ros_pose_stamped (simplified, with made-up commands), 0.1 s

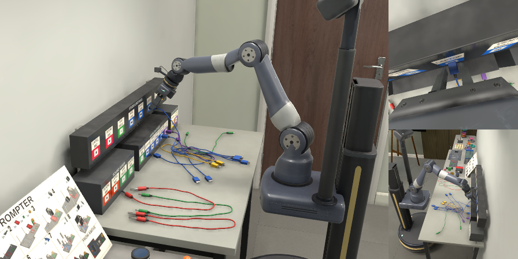R 691 -150 199, 55 1 -83, 1 -100 0, 31. Base. Camera 92 1609 758, 21 -92 -34, -97 -24 3
pose: {position: {x: 0.6912, y: -0.1500, z: 0.1994}, orientation: {x: -0.957, y: -0.006, z: -0.289, w: 0.003}}
gripper: {position: 0.0313}
base: {forward: 0.0000, left: 0.0000, turn_left: 0.000}

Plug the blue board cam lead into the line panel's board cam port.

pose: {position: {x: 0.6783, y: -0.1483, z: 0.2153}, orientation: {x: -0.956, y: -0.006, z: -0.293, w: 0.002}}
gripper: {position: 0.0383}
base: {forward: 0.0001, left: 0.0000, turn_left: 0.000}
